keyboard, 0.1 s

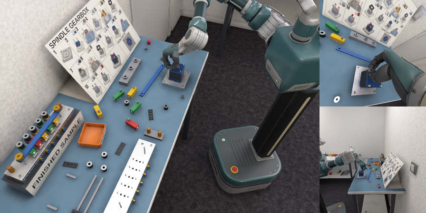R 53 810 858, 1 100 -2, -76 2 65, 7, tips 14 34 124, 23 57 125, 7 56 125, -10 41 57, -22 41 52. Base. Camera 915, 0 79 61, 100 0 0

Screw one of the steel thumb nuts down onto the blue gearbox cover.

> e12 x7
